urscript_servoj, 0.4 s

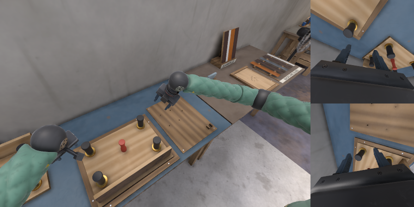R joints 53 32 -58 111 -131 93 129, 769 -46 203, 34 13 -93, -85 -38 -36, 65. L joints 69 69 -78 112 -118 73 -113, 758 445 203, 35 7 -93, -34 94 -6, 65. Torso joints 800. Base. Camera 344 297 795, 55 -39 -74, -55 -83 3
servoj([0.9305, 0.5510, -1.0144, 1.9365, -2.2941, 1.6265, 2.2493]) # right
rq_move(104) # right
servoj([1.2071, 1.2119, -1.3675, 1.9578, -2.0534, 1.2726, -1.9792]) # left
rq_move(104) # left
set_torso([0.800])
set_base([0.000, 0.000, 0.0000])

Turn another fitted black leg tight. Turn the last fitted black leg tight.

servoj([0.9373, 0.6132, -1.0226, 1.9962, -2.2980, 1.5760, 2.1183]) # right
servoj([1.1883, 1.2546, -1.3442, 2.0040, -2.1058, 1.2423, -1.8078]) # left
set_base([0.000, 0.000, 0.0001])
